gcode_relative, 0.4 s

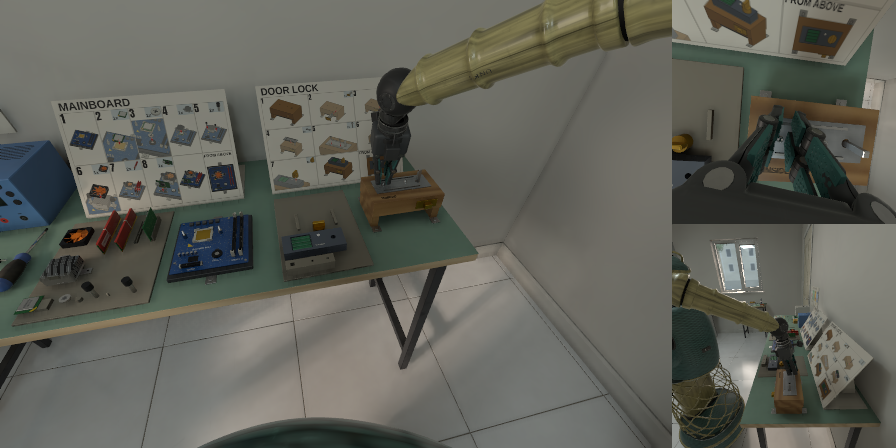R 802 -2 915, 25 4 -97, 20 -98 1, 14. Camera 132 13 1343, 73 12 -68, 16 -99 0

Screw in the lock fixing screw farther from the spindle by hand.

G91 G1 X-7.1 Y9.0 Z0.9 A0.2 B-0.3 C40.5 S13.7
